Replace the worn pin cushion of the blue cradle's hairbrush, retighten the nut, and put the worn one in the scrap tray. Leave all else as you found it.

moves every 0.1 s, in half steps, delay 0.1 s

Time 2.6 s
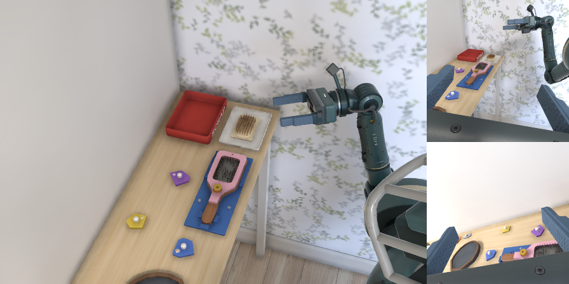C548 R527729480401508489492533594110e601794468 L511730355507507600598519492110e528792271

hold
R500496500 L500496500
R500484500e500484500 L500484500e500484500
R500468500e500468500 L500468500e500468500
R502454499e500456503 L500454500e497456500
R500450500e499452506 L500450500e493452501
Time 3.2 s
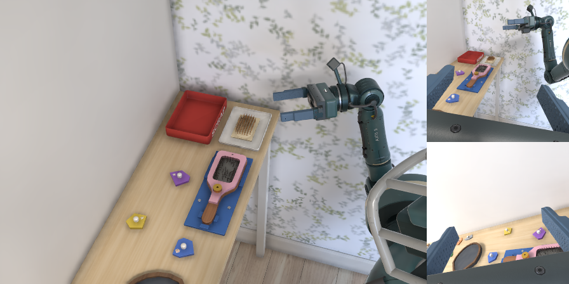C548 R527722480401508489492533594110e601788469 L511723355507507600598519492110e527786271

R500452500e499454506 L500452500e496454501
R500460500e500460500 L500460500e500460500
R500460500e500460500 L500460500e502460499
R500462500e500462497 L500462500e502462499
R500462500e500460500 L500460500e500460500
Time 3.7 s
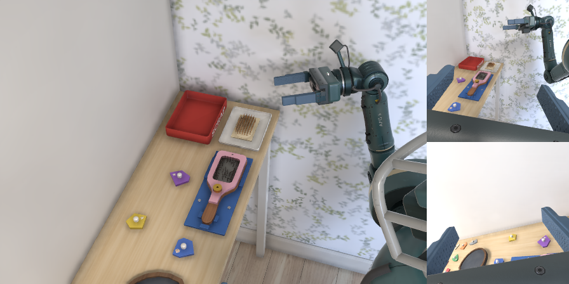C548 R527710480401508489492533594110e601776469 L511711355507507600598519492110e527774271

R500462500e500462497 L500462500e503462500
R500470500e501468492 L500472500e510468499
R500486500e501484489 L500488500e511484501
L500496500
hold
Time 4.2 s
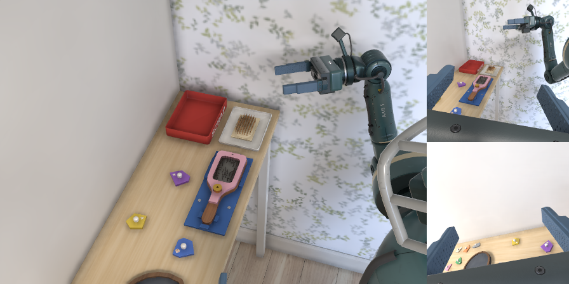C548 R527704480401507489492533594110e601769468 L511705355507507600598519492110e528767271

R500500500
hold
hold
B506501493
B517504478
B530506460
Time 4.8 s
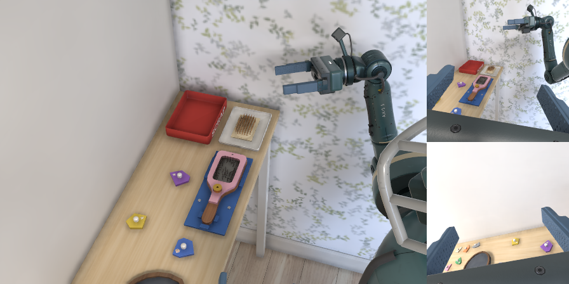C548 R528703481401507491494533594110e601770468 L510705357508507599598520490110e523767273

B541508447
B548509439
B548509439
B544508443
B535507454
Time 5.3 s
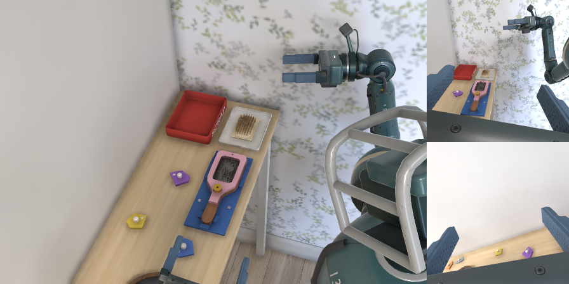C548 R531704493401508512514533593110e600770465 L487705375529507595593519470110e481767292

B522504471
B509502488
hold
hold
hold
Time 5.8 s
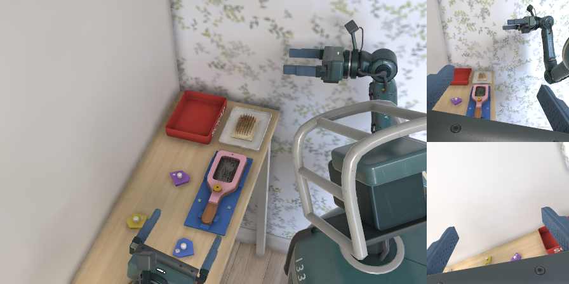C548 R533703497402507519521533592110e600770464 L481705383536507593591519463110e472767298

hold
hold
hold
hold
R496500498497498500500
R489502496494496499500
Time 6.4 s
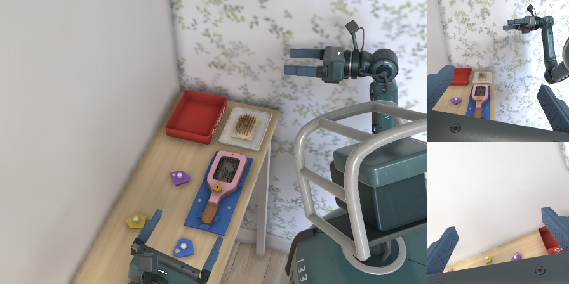C548 R533704497402508519520534592110e600769464 L481705383536507593591519463110e472767298

R481502493492494499500e491498508
R474502488486492499500e483496511
R466504484482490497500e483494514
R461506481478488495500e483490517
R457506476476488494500e480488519
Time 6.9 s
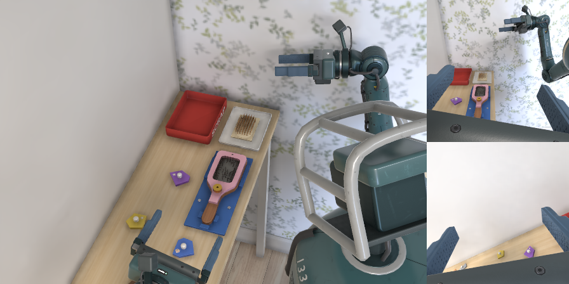C548 R525705494401512509514546588110e597768467 L481705383536507593591519463110e472767298

R450506471472486492500e477486522
R446510467470486489500e475484523
R444512464467486486500e474482525
R444514461466488481500e472478526
R446518457466488478500e472476526
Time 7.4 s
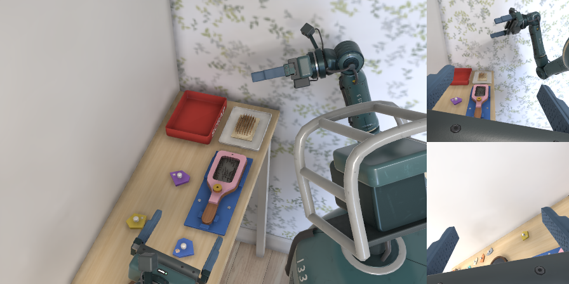C548 R510707484403524491511569572110e590763474 L481705383536507593591519463110e472767298

R445522452464490475500e473472527
R448524453463494471500e473470527
R452528454465498467500e472466526
R457534455466500463500e474464525
R463540458467504460500e476462525
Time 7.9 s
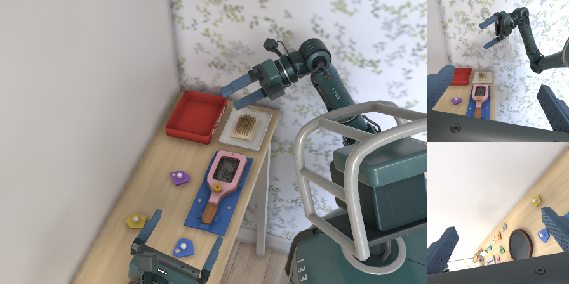C548 R496715471415546475531583547110e582754481 L481705383536507593591519463110e472767298

R469544463470510457500
R476548468473516455500
R481550474476522455500e485460520
R487554482476526455500e491460518
R495554488479530455500e492462515
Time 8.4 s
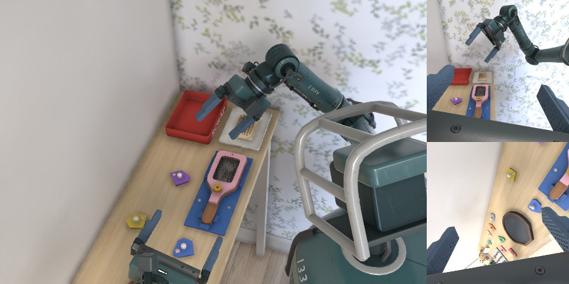C548 R489730463437573474573567513110e578743487 L481705383536507593591519463110e472767298

R502556496483534454500e494460515
R508556504486538455500e499458514
R515554511490540459500e502462512
R518552516491544461500e503464510
R522550521493544464500e504466507
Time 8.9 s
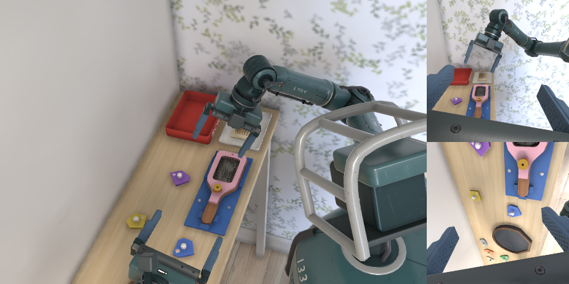C548 R492744465460590483591536478110e577732491 L481705383536507593591519463110e472767298

R526546525497544466500e505470506
R527542527499544467500e505470506
R529538525500542472500e507474505
R530534527501540476500e511478504
R530530527502538477500e507480502
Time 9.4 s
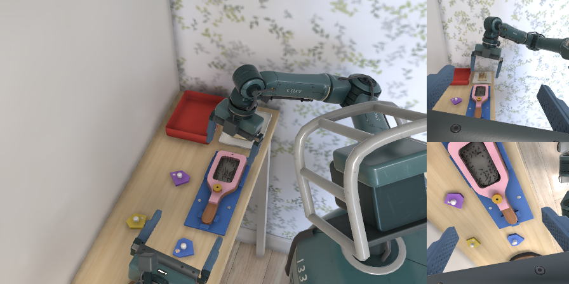C548 R500755472483598493581510442110e580725492 L481705383536507593591519463110e472767298

R529526525502536480500e510480502
R528522521503530485500e508484501
R525518518504526486500e506490501
R521516516503522487500e506492501
R516512513502518490500e500492500
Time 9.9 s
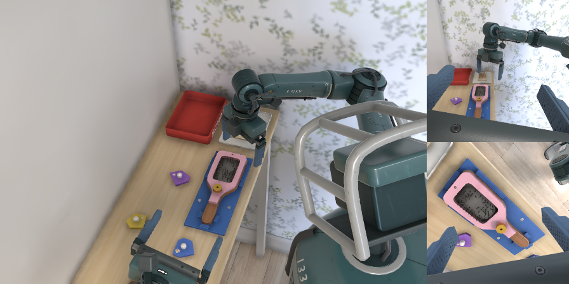C548 R508761478498600499561501420110e582721493 L481705383536507593591519463110e472767298

R512508508502512493500e503496500
R507504505500506497500e503496500
hold
hold
hold
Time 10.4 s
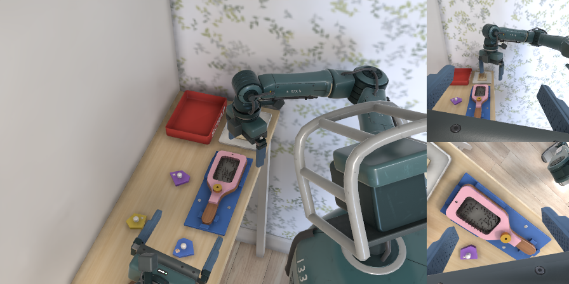C548 R509762479500600500557500418110e582720493 L481705383536507593591519463110e472767298

R488506492500498500460
R476512484500496500460
R461522475500494500460
R452530467500492500460
R448538465500490500460
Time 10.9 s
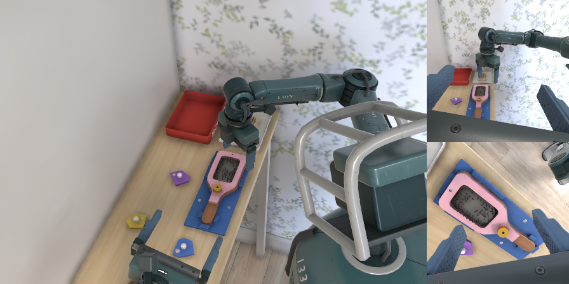C548 R501767474500600500561500420079e574723493 L481705383536507593591519463110e472767298

R449544467500490500460
R457552471500492500468
R465556477501494502500
R478556487
R491550495500498500500
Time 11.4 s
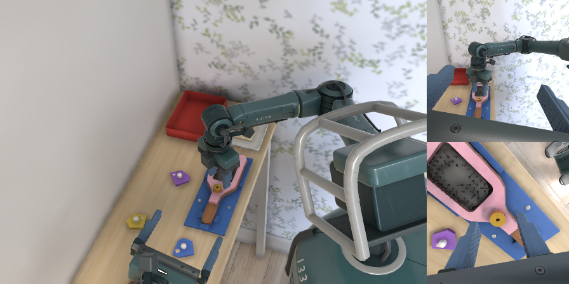C548 R491781467500600500566500425039e563730490 L481705383536507593591519463110e472767298

R499538498
R500524500
R500512500
hold
hold
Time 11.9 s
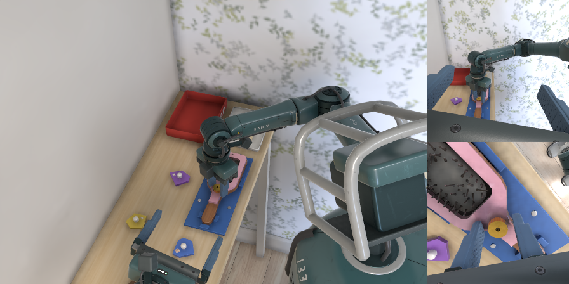C548 R490787467500600500566500425038e562732489 L481705383536507593591519463110e472767298

R499500498500500500462
R496500498
hold
R498500501500496500500
R500500500500478500500
R500500500501454502500
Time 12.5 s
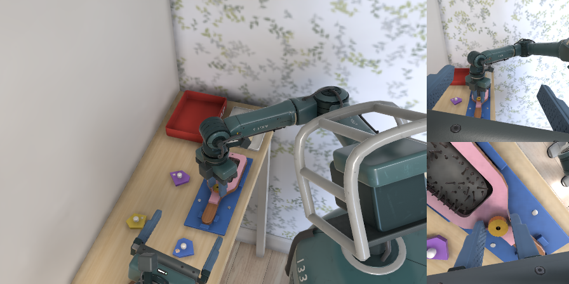C548 R490787467500600500571500430024e562733489 L481705383536507593591519463110e472767298

R500500500501422502500
R500500500501396502500
R500498500500384500500e500488503
R500500500500380500500
R500500500501380502500
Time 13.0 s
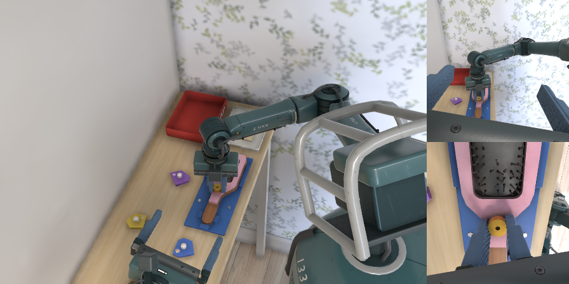C548 R490787467500600500599500517021e562731490 L481705383536507593591519463110e472767298

R500498500501382502500
R500500500501384502500
R500500500501382502500
R499500498500382503500e500486503
R499500498498382501500
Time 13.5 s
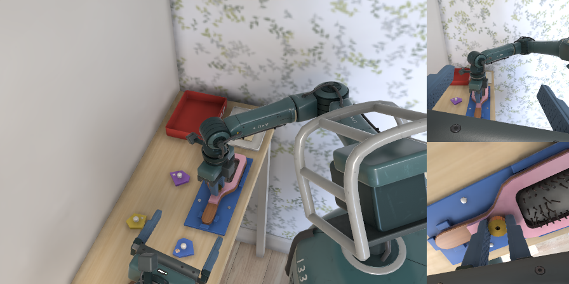C548 R490787467500600500527500596021e562728490 L481705383536507593591519463110e472767298

R500498500500384500500
R500500500501382502500
R500498500501382502500
R500498500501382502500
R498500501500382500500
